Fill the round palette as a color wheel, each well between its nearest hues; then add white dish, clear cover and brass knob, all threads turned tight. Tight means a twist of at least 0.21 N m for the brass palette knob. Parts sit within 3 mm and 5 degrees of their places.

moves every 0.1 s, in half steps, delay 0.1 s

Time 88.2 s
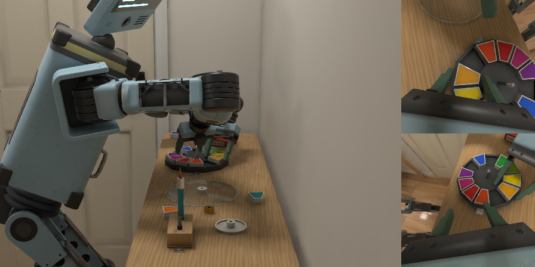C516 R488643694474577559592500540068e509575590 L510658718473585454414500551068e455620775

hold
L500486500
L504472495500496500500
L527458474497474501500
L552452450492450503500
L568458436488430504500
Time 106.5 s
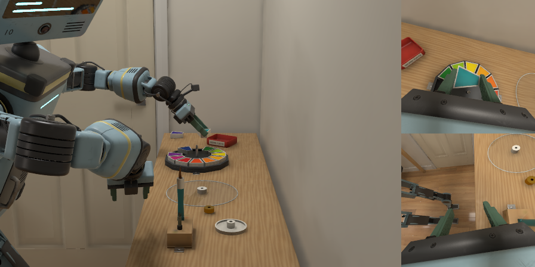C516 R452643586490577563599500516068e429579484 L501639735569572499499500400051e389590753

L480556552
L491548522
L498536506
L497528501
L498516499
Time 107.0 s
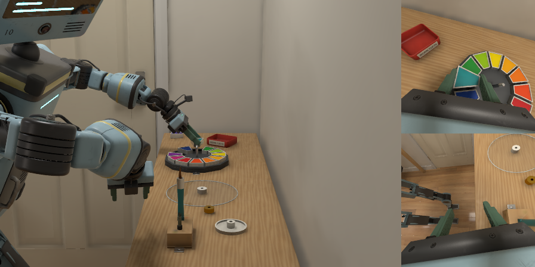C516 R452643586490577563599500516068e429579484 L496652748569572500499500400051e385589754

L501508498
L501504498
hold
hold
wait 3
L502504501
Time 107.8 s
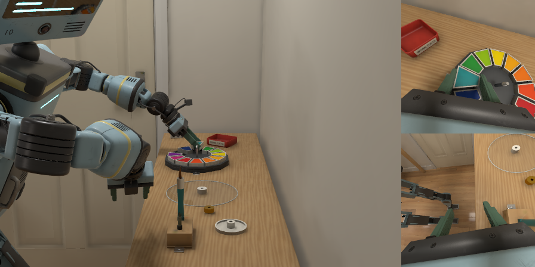C516 R452643586490577563599500516068e429579484 L496654748569573500499500400051e385590753

L504508501
L503510499
L500512500
L500514500
L500514500
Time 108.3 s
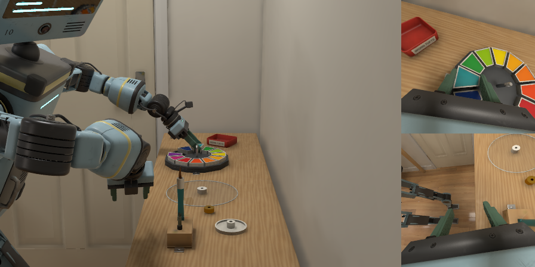C516 R452643586490577563599500516068e429579484 L496657748569573500499500400051e386591753

L500510500
hold
hold
L500504500499500502517
hold
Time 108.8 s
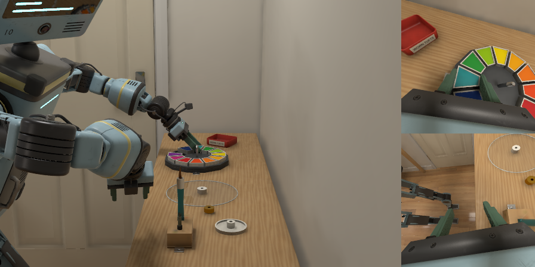C516 R452643586490577563599500516068e429579484 L497658748569572499499500400051e386592753

hold
hold
hold
hold
hold
L501492496
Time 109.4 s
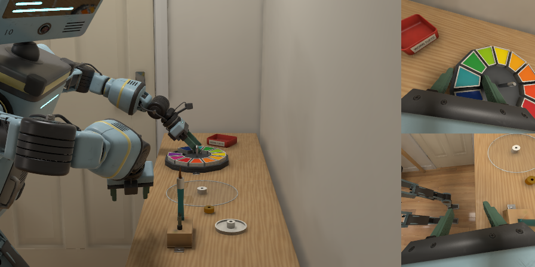C516 R452643586490577563599500516068e429579484 L496658748569573500500500400067e386592753

L499476502500498500500
L491454535502484501500
L479446571500466504500
L472456599499448508500
L467474612498436510500
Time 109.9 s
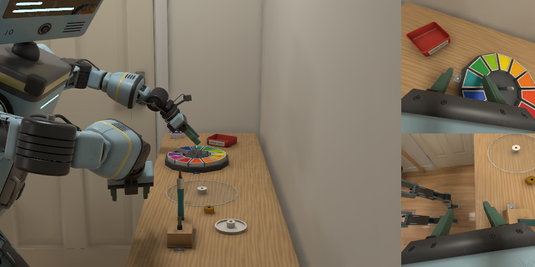C516 R452643586490577563599500516068e429579484 L494650756567574508512500401068e383587754

L465488615496428509500
L464496615495424507500
L460502613494424509500
L461506611494426509500e542522493
L461512609493426506500
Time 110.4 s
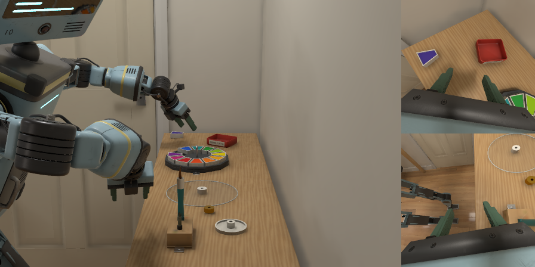C516 R452643586490577563599500516068e429579484 L484646787542580543571499430068e385588754

L462514608494428504500
L463520593494440504500
L471520574495456502500
L482518545497474501500
L493514519499486502500
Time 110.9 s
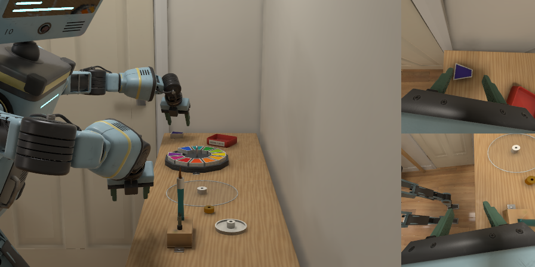C516 R452643586490577563599500516068e429579484 L474650813510585553598500482068e401596749

L498508506
hold
hold
hold
hold
L500514500
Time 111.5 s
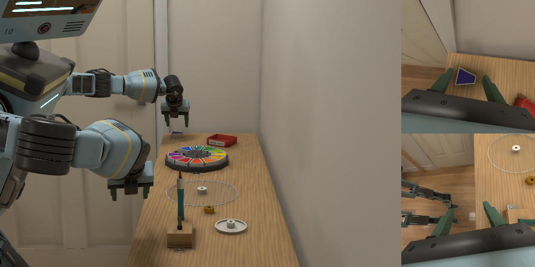C516 R452643586490577563599500516068e429579484 L473652816506585553599500488068e404597747

L501526498
L501532498
L501532498
L499526497
L500518500
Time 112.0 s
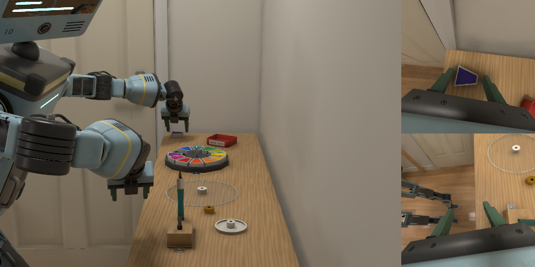C516 R452643586490577563599500516068e429579484 L473659816506585553599500488068e405600747

hold
hold
L500500500500500500471
hold
hold
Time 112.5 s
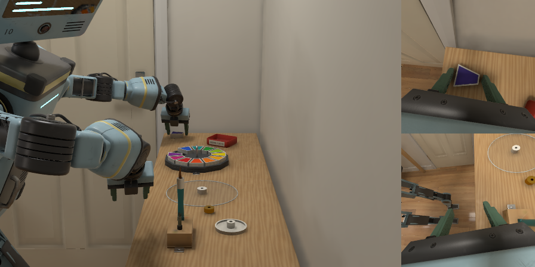C516 R452643586490577563599500516068e429579484 L473661816506585553599500488058e405601746

hold
hold
hold
L500488500
L500474494
L501462464501504498500
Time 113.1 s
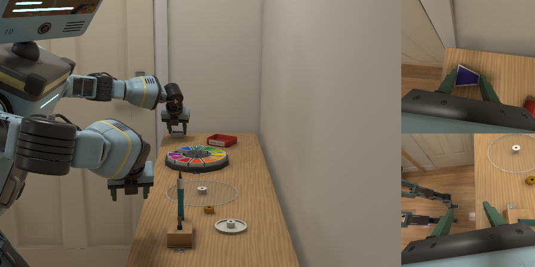C516 R452643586490577563599500516068e429579484 L473659815506585553599500488051e405600746

L504456435499508497500
L505458410498512499500
L508466387499518502500
L507476372499522502500
L508482364498522499500
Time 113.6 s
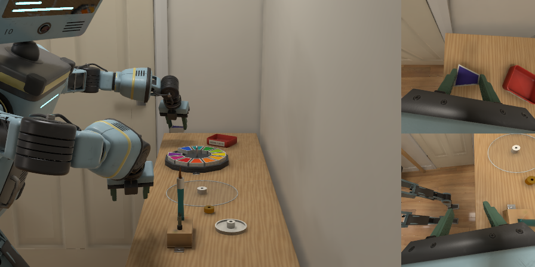C516 R452643586490577563599500516068e429579484 L475649792512584552597500477051e393593752

L510486360498524499500
L511492358499524502500
L510500360499522502500
L508508364498522499500e522514494
L507514384498518499500e527516491
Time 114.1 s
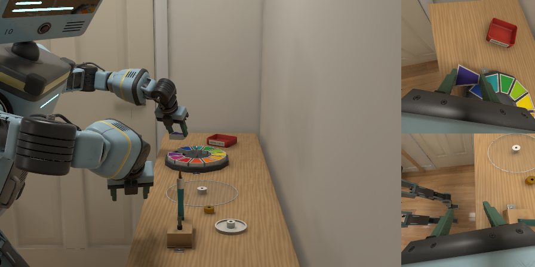C516 R452643586490577563599500516068e429579484 L477647755523585548590500456051e391592752

L506520419498512499500e527516491
L504526452e517514494
L504526480500502500500e510514495
L501522496
L500516500
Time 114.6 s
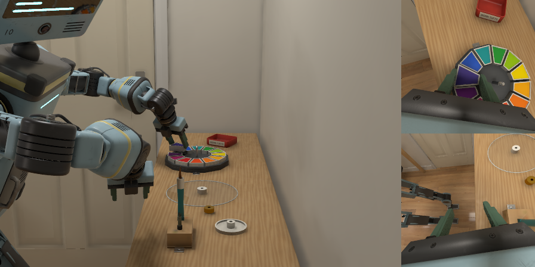C516 R452643586490577563599500516068e429579484 L478653739527585546586500449051e396596751

L500506500
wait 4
L500500500
hold
hold
L499504502
L499508504
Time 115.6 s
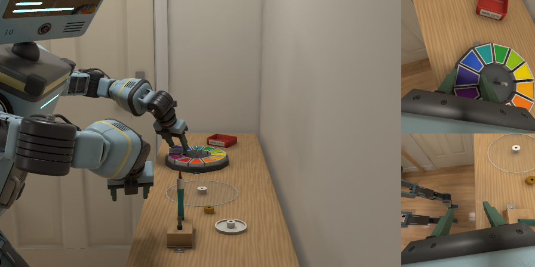C516 R452643586490577563599500516068e429579484 L478654739527585546586500449051e396597750

L499510504498500499500
L500512500
L500514500
L500514500
L500508500
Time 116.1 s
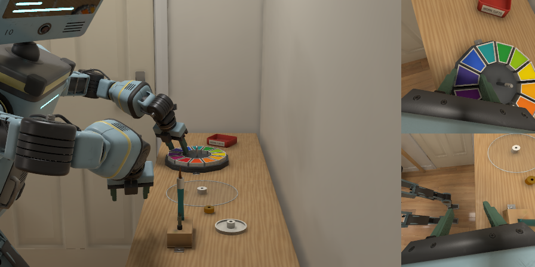C516 R452643586490577563599500516068e429579484 L478658739527585545586499449051e396597750

hold
hold
L500506500499500502517
hold
hold
hold
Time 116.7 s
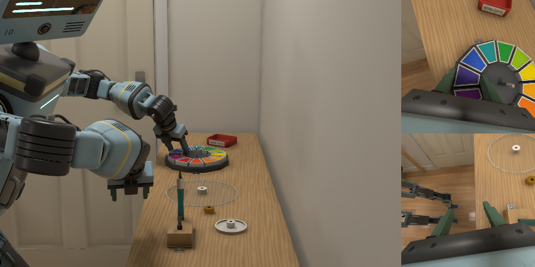C516 R452643586490577563599500516068e429579484 L478658739527585546586500450064e396598750

hold
hold
L500488500
L501472496500502500500
L509444478501510498500
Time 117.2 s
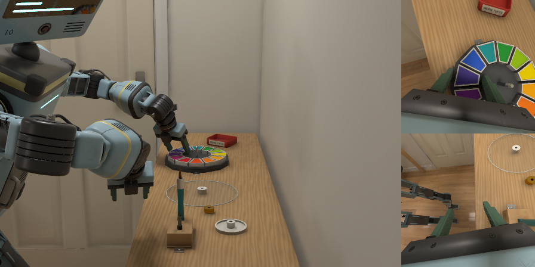C516 R452643586490577563599500516068e429579484 L478657739527585545586500449068e396597750

L515422452501518498476
L524424421503526499500
L532442397503534499500
L537462384503538497500
L537474377504540495500e564522467
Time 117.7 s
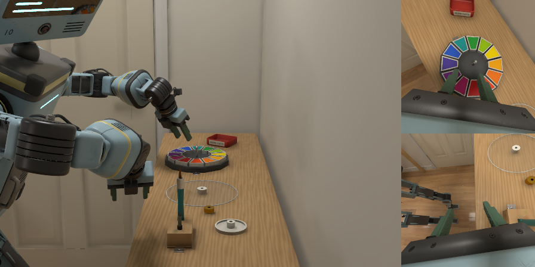C516 R452643586490577563599500516068e429579484 L484639720538584539572499430044e402597748

L536484375503542497500e567520462
L536492375501544496500e564522458
L536500375501544496500e561526455
L536504375502546494500e558528452
L534508374500546494500e554522450
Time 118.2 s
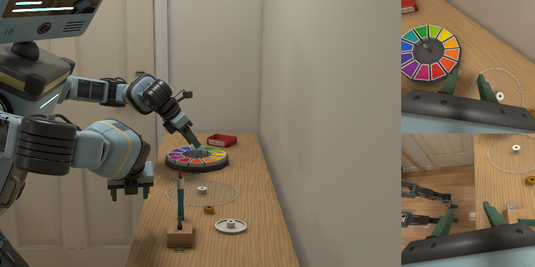C516 R452643586490577563599500516068e429579484 L494636685554581522538500407044e420604737

L533512373500548494500e550520449
L534512374500548494500e547518445
L533518373500548496500e546518443
L532520375500546496500
L532520375498546495500
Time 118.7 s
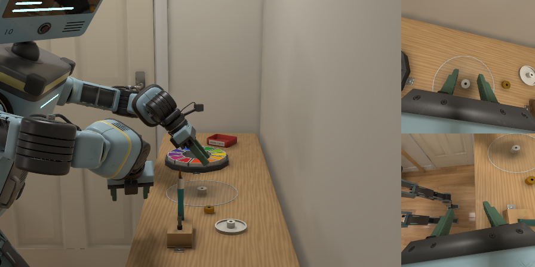C516 R452643586490577563599500516068e429579484 L503640650562578496493500400044e434609722

L530518374498546495500
L530522374498544495500
L530524374496544494500e534506430
L529524376496542494500
L529524376497540497500
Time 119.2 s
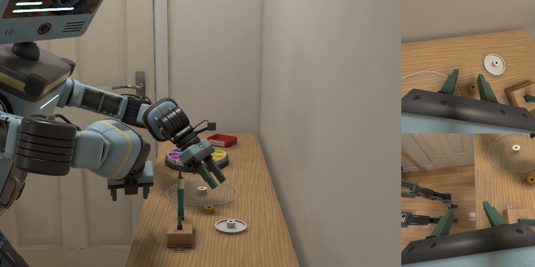C516 R452643586490577563599500516068e429579484 L512646615558575468452500412044e444613703

L529524378497536497500
L523520397497528497500
L517518423496520499500
L511514455498512499500
L505512481498506499500
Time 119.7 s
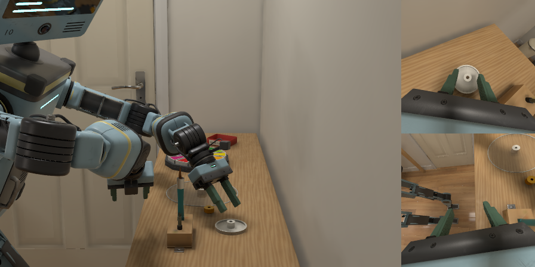C516 R452643586490577563599500516068e429579484 L518652587549573452430500428044e450614681

hold
L502502501500500500500
hold
hold
hold
L502514501
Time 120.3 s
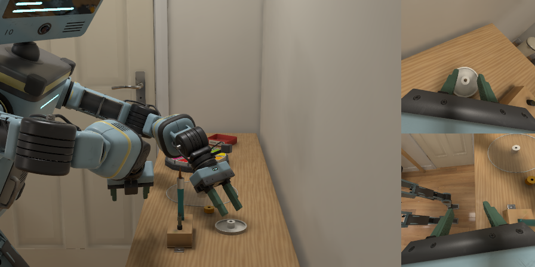C516 R452643586490577563599500516068e429579484 L518653586549572451429500430044e450614678

L502528501
L500534500
L502528501
L500524500
L500518500
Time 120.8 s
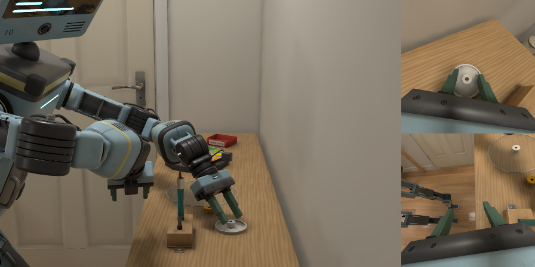C516 R452643586490577563599500516068e429579484 L519659586549573451429500429044e449617677

L500510500
hold
hold
L500500500500500500468
hold
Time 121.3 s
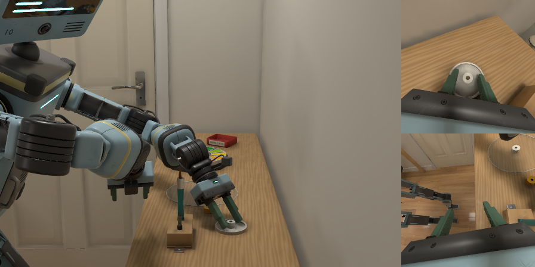C516 R452643586490577563599500516068e429579484 L519661586549572451429500429044e449619677

hold
hold
hold
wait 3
L499488502
L498476510
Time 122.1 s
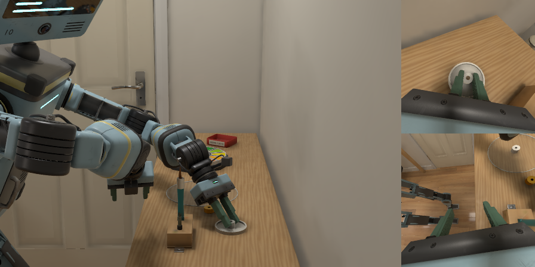C516 R452643586490577563599500516068e429579484 L518661586549573451429500429020e449619677

L493468545500498500500e500484549
L486468585500494500500e492486585
L481470613500490500500e480490606
L481472624499488502500e469490610
L480472628499488502500e461486609
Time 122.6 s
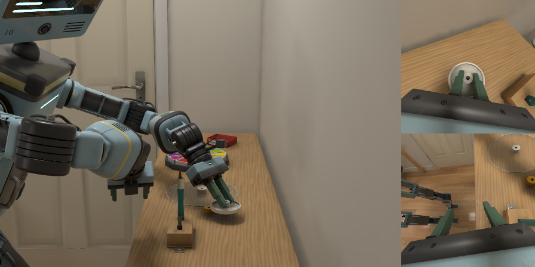C516 R452643586490577563599500516068e429579484 L515653606552572454433500425020e447616693

L478476627500488500500e453484604
L480476628500486500500e446480599
L479478629500484500500e442476593
L479480629500484500500e437474589
L479480629500486500500
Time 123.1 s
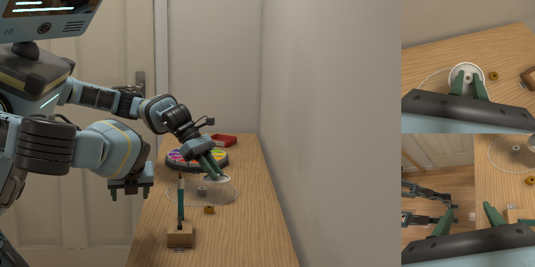C516 R452643586490577563599500516068e429579484 L510646641557572461444500417020e434611722

L479480629501486503500
L480480628501484503500
L482482628500484500500
L479484629500484500500e420456555
L479486629500486500500
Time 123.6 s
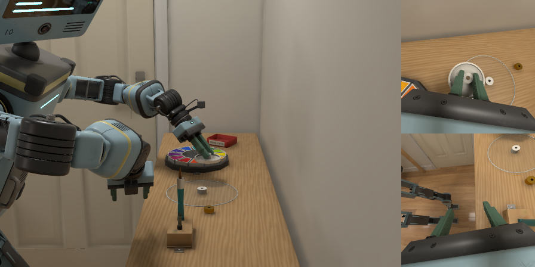C516 R452643586490577563599500516068e429579484 L504641677562573470457500410020e413602742

L479488629500486500500
L479492629500486500500
L480494628502486501500
L480500621502488501500
L483508609500490500500
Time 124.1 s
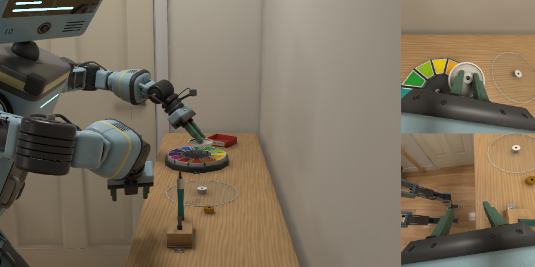C516 R452643586490577563599500516068e429579484 L498638712565573479469500405020e393591752

L488516581500492500500
L492522548
L496520522500498500500
L498512506
L500504500
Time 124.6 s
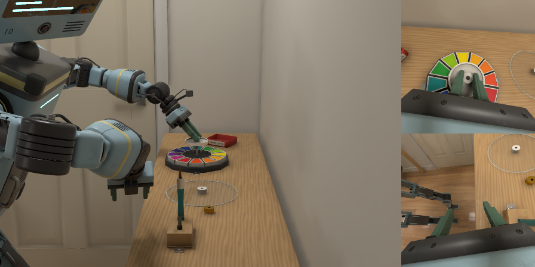C516 R452643586490577563599500516068e429579484 L496643728566573482474500404020e385587754

hold
hold
hold
hold
L501498498
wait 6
L501504498
L501510498
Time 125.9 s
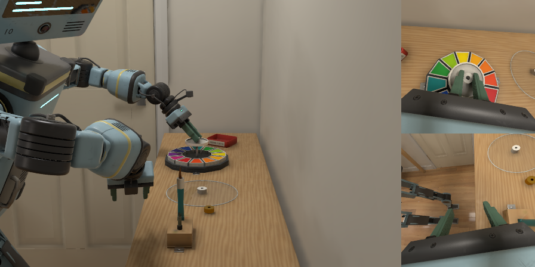C516 R452643586490577563599500516068e429579484 L496643728566573482474500404020e385587754

L500512500
L500512500
L498512499
L498514499
hold
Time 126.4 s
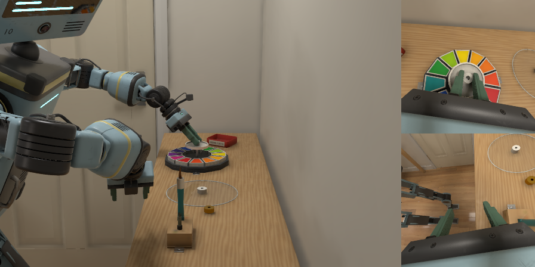C516 R452643586490577563599500516068e429579484 L496646728566573482474500404020e386588753

L500502500
L500500500
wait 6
L500500500
L500504500499500497500
L500512500
L500516500
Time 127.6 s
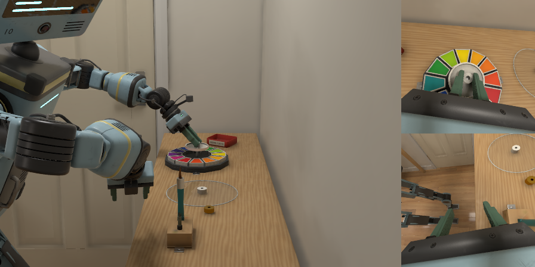C516 R452643586490577563599500516068e429579484 L496648728567572481474500404020e386589753

L500510500
hold
hold
L500510500
L500522500
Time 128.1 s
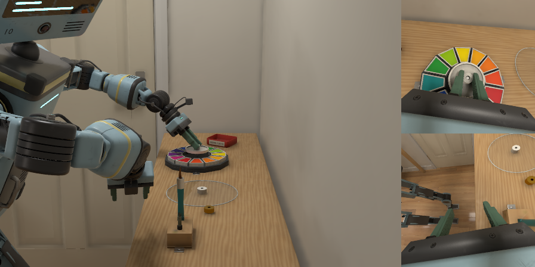C516 R452643586490577563599500516068e429579484 L496650728567572481474499404020e386589753

L500528500
L500524500
L500518500
L500512500
L500506500
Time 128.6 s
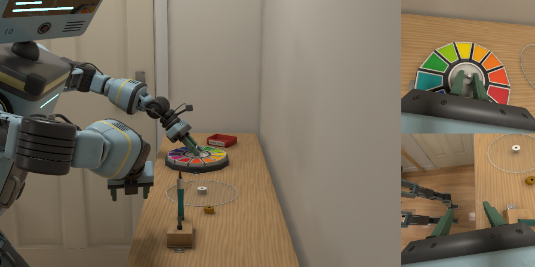C516 R452643586490577563599500516068e429579484 L496656728567572481474499404020e388591753

hold
hold
L498502499499500502518
hold
hold
hold
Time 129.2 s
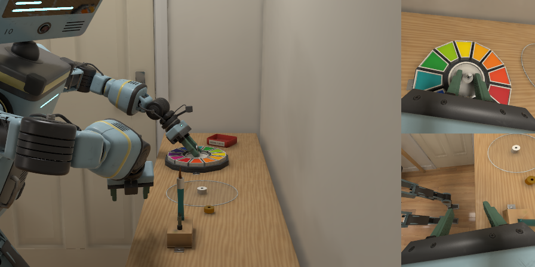C516 R452643586490577563599500516068e429579484 L496657728567572481474499404035e388591753

hold
L502500501
hold
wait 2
L500486500
L500468500
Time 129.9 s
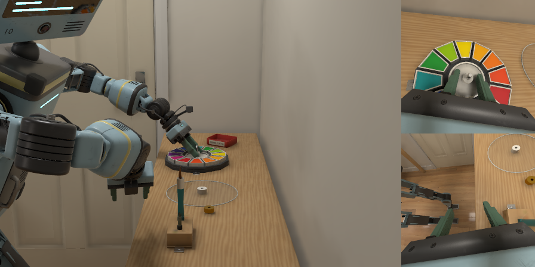C516 R452643586490577563599500516068e429579484 L496657728567572481474499404038e388591753

L499432497
L499402491502504501514
L501384477502508501500
L502388456500510500500
L505408427499512502500
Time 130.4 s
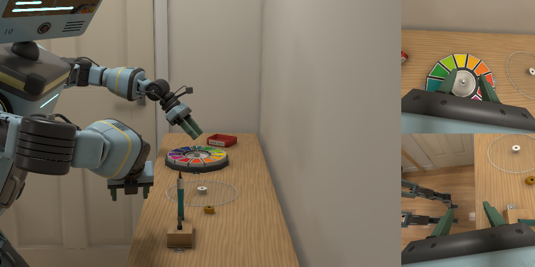C516 R452643586490577563599500516068e429579484 L496636725566572480471500404052e385586754

L507436400501512503500
L507476383502514501500e554514489
L507514378502514501500
L507540378499514502500
L505558384499516502500
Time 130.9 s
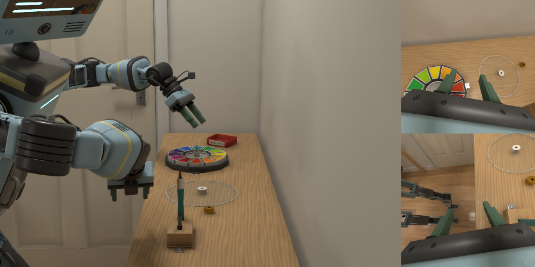C516 R452643586490577563599500516068e429579484 L497623698562573473460501409052e396589751

L505568388499516502500
L506574393501514503500
L505574394502512501500
L503570398500512500500
L502562413500510500500e547540456
